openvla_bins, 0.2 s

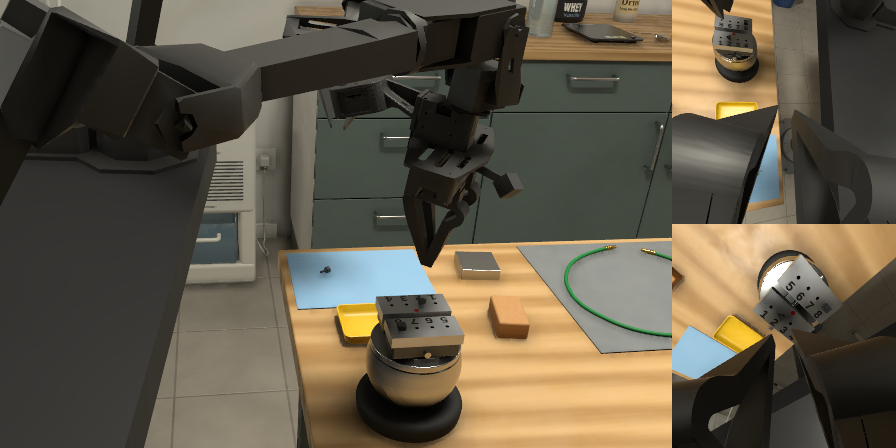R 82 23 654, -18 87 45, -38 36 -85, 15. L 4 -112 770, -17 95 -27, -99 -16 4, 13. Camera 473, 5 -89 -44

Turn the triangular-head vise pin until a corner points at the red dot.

128 106 117 129 129 127 54 128 128 128 128 128 128 48
